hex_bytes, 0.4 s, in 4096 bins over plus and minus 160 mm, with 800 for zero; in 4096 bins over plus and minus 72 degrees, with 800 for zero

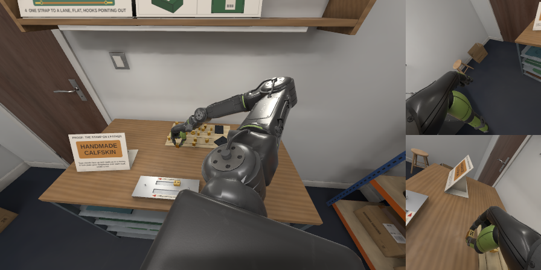R -134 512 494, -18 97 -16, -92 -11 37, 6, tips 15 31 124, 16 59 126, 7 45 62, -10 43 56, -22 42 51. L -430 213 -301, 0 100 0, 94 0 -34, 96, tips 15 12 123, 21 -106 124, 4 -106 125, -13 -107 122, -28 -104 102. Base. Head -70 42. Camera 598, 0 67 74, 100 0 0

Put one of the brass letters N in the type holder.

A51758871889852504FFF800800800800800800800800800800800800800800800800800800800800800000800800800800800800800800800800800800800800800800800800800800
